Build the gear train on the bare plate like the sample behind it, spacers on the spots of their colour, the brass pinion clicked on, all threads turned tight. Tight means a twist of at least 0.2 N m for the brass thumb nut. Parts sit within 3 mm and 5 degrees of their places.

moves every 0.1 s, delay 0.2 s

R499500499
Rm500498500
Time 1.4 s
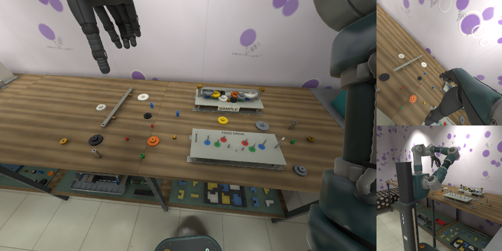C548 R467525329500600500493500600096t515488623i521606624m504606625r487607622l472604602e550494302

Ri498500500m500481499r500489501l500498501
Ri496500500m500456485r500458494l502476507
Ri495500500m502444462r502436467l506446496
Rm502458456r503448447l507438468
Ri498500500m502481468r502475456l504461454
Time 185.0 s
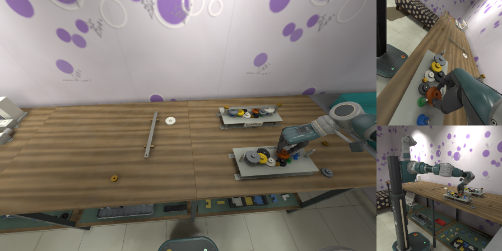C548 R603625332500600498401500510013t515527624i515565626m507545563r490542556l478542551e627555256

Rt500498500i500501500r500499500
Rt500498500i500502500
Rt500497500i500503500
Rt500496500i500506500m500499503r500499502l500499501
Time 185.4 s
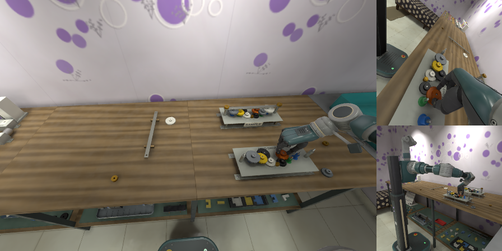C548 R603626332500600498401500510014t515526624i515566626m507545563r490542556l478542551e627556256

Rt500498500m500499507r500497503l501498505
Rt500499500i500503500m500498507r500499506l500499503
Rm500499507l501498505
R499495499m500500505r500500503l500499504
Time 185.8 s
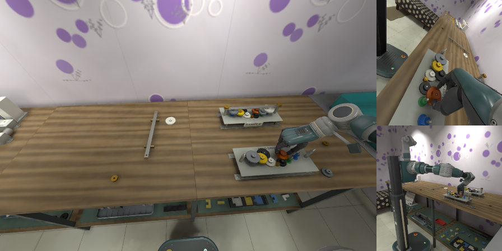C548 R603626332500600498401500510020t515522624i515571626m507544566r490541558l478541552e627556256

R499487499m500500502r500500502
R504479497500501500500m500501502r500500502l500500502
R513474494500503500500r500500502
R521477492500507500500t500502500i500497499r500500503l501500501
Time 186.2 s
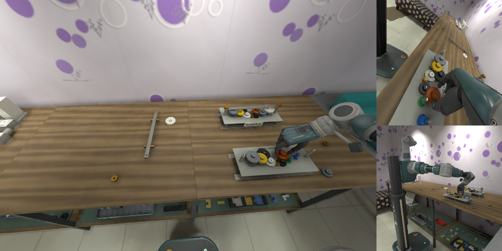C548 R603623332500600498401500510020t515522624i515572626m507543573r490540563l478539558e627555255

R523485492500513500500t501506499i501492498m500500499r500500501l501500500
R524493492501517500500t500501500i500498500m500500501r500500501l501500501
R525496492501519500500t500504499i500496499m500500499r500500499l500500499
R528497490500519500500t499498501i499503501m500500501r500500501l500500501
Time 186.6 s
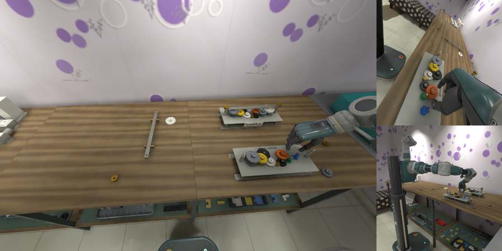C548 R611615329500600498403500523014t515526624i516567624m507544573r490540566l479539559e628551248

R530497490500520500500
R532497489501520499500t500498501
R533497489501519499500
R533497489500519500500
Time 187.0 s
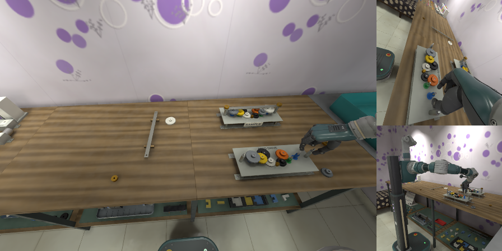C548 R621615326499600498411500545016t515525624i515569625m507543574r490540566l479539560e628548242

R532498490500519500500
R531499490500519500500
R528499490501519499500
R525500491501519499500
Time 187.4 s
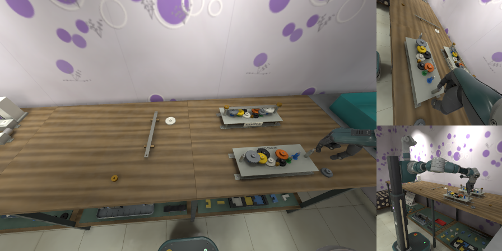C548 R635614323499600499426500568017t515524625i515569625m507543574r490540566l479539560e628545235

R522502492500518499500
R520510494500514500500
R517522495
R512533496
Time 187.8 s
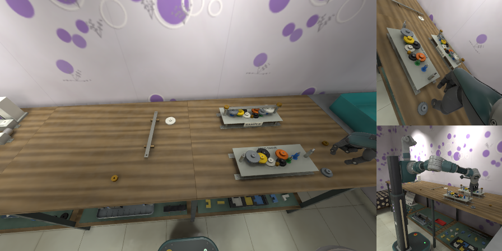C548 R647615319500600500449500586017t515524625i515569625m507543574r490540566l479539560e627542230

R506539498
R501537500
R498529500
R498517500
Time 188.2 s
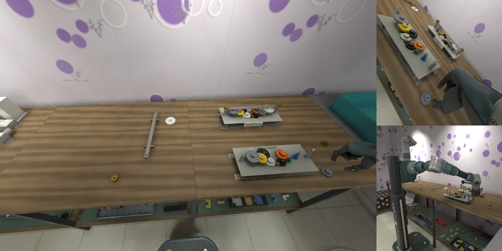C548 R652628317500600500452500587017t515524625i515569625m507543574r490540566l479539560e628546235

hold
hold
hold
R499499499
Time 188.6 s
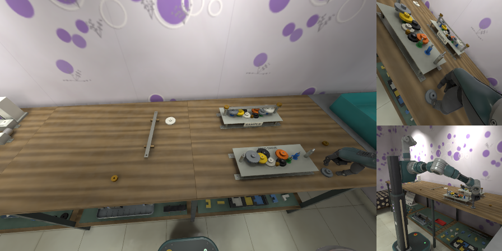C548 R652635318500600500451500587017t515524625i515569625m507543574r490540566l479539560e628547237

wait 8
R499504498
R499510498
R499512498
R499510499t500504500i500497500
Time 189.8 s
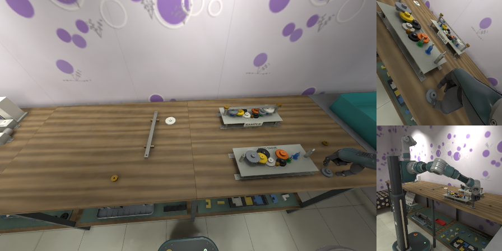C548 R652636317500600500451500587017t515524625i515569625m507543574r490540566l479539560e628547237

R499506499t500507500i500495500
R499503499i500495500
Rt500506500i500495500
Rt500505500i501495500
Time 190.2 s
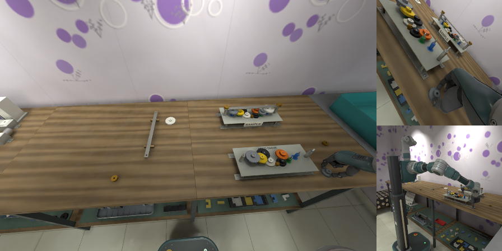C548 R652640317500600500451500587011t515529625i515566626m507543574r490540566l479539560e628549239

Rt500502499i500497499
Rt501506498i501493498m500500499r500500498l500500498
Rt501511496i501489496m500500497r500500497
Rt501513496i502488496l501500497
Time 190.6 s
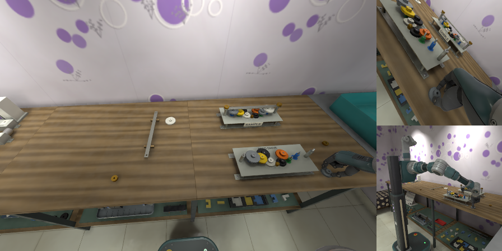C548 R652640317500600500451500587009t515530625i515565626m507543574r490540566l479539560e628549239

Rm500500497r500500497
Rm500500497r500500497l501501497
Rm500500497r500500497
Rm500500497r500500497l500500498
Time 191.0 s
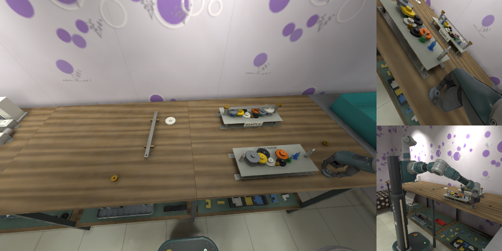C548 R652640317500600500451500587009t515530625i515565625m507544571r490540563l479539557e628549239

Rm500500497r500500497l500500498
hold
Rm500500497r500501497l500501498
hold
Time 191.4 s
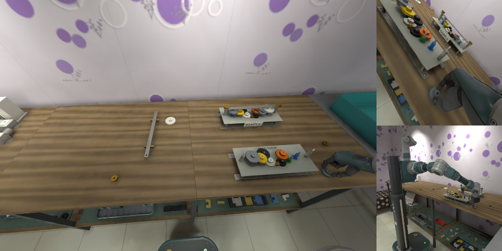C548 R652640317500600500451500587009t515530625i515565625m507544567r490540559l479540554e628549239

Rm500500497l500501498
hold
Rm500501498r499501499l500501499
hold
hold
Rr500502499
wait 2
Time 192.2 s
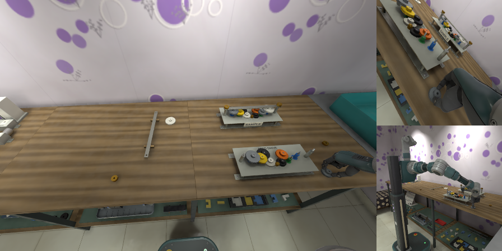C548 R652640317500600500451500587009t515530625i515565625m507545562r490542556l478542551e628549239

Rt501511497i501489497m499500501r500500501
Rt501504498i501495498m499499505r500499504l500500502
Rt500497500i500502500m500499506r500498508l501497505
Rt500494500i500505500m500499507r500498505l501497507
Rt500494500r500499503
Rr500500502l500500504
Rt500499500m500500502r500500502l500500502
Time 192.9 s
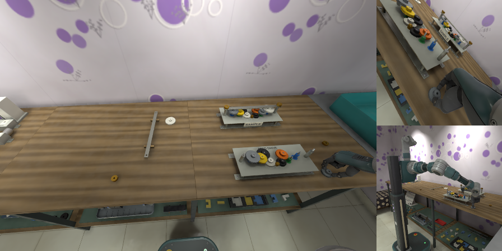C548 R652640317500600500451500587012t515528624i515566625m507543568r490541562l479539556e628549239

Rm500500502r500500502
R499496500m500500502r500500502
R499491500m500500502
R499487499m500500502
